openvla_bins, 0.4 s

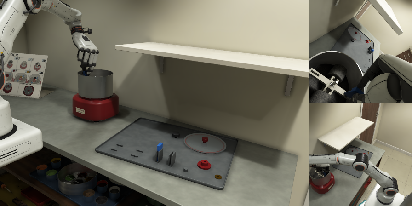R -359 -168 1337, -19 95 23, 80 29 -53, 0, tips 22 51 177, 23 81 178, 9 64 89, -15 60 79, -31 59 73. Base. Camera 1355, 5 -95 -32

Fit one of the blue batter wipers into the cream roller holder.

128 134 130 127 128 128 0 128 128 128 128 128 128 128 128 128 128 128 128 128 128 128 128 128 128
